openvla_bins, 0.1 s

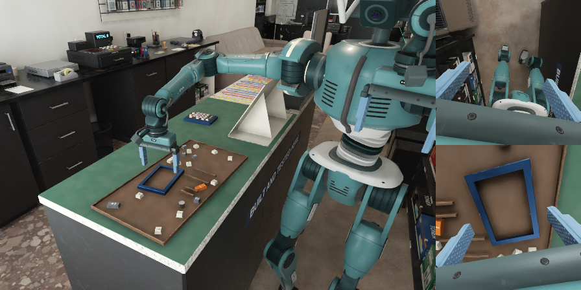R -194 67 965, -2 88 48, -94 -18 29, 110. L 334 -20 552, -2 88 48, -72 -35 61, 110. Base. Camera 1440, 2 -88 -48

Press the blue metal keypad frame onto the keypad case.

128 135 131 128 127 128 255 128 128 128 128 128 128 255 128 128 128
